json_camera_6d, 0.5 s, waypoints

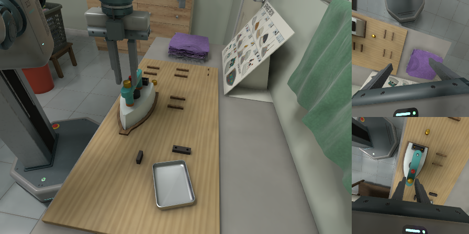R -133 -102 519, -6 73 68, 100 7 2, 30. L 5 -483 791, -7 73 68, -28 -67 69, 128. Base. Camera 448, 6 -73 -68
{"right": {"position": [-0.133, -0.102, 0.519], "rotation": [0.031, -0.680, 0.732, 0.997, 0.068, 0.020], "gripper": 0.030}, "left": {"position": [0.005, -0.483, 0.791], "rotation": [-0.959, 0.142, -0.246, -0.276, -0.669, 0.690], "gripper": 0.128}, "base": [0.000, 0.000, 0.000]}

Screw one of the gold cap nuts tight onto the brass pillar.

{"right": {"position": [-0.132, -0.108, 0.514], "rotation": [-0.851, -0.397, 0.343, 0.521, -0.558, 0.646], "gripper": 0.030}, "left": {"position": [0.005, -0.483, 0.791], "rotation": [-0.959, 0.141, -0.247, -0.276, -0.670, 0.689], "gripper": 0.128}, "base": [0.000, 0.000, 0.000]}
